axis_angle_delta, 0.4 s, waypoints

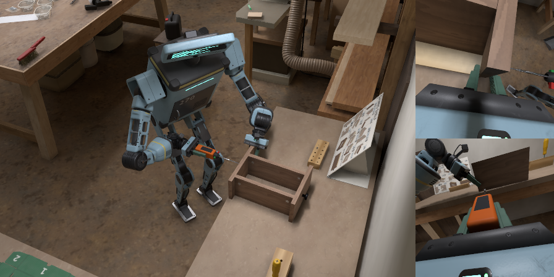R 298 -75 794, 90 43 2, 43 -90 -1, 42. L 509 56 820, 27 -55 -79, -90 -44 -1, 23. Base. Camera 1604 -898 2312, -62 40 -68, 58 81 -5

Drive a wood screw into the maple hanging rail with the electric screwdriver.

right position: 0.0 0.0 0.1; rotation: 0.34 -0.94 -0.01 0.2; gripper: 3.2
left position: -0.1 0.2 0.0; gripper: 0.0
base: 0.0 0.0 0.0
